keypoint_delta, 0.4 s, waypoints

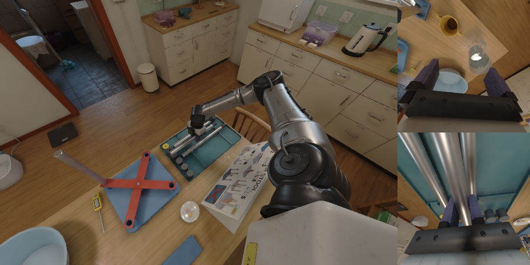R -19 724 484, -10 99 -9, 69 0 -72, 24. L -311 499 -301, 0 100 0, -38 0 -92, 94. Base. Camera 808, 0 82 58, 100 0 0

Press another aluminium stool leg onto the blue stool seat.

R459441409458478432450478452 L500500501 B500500500
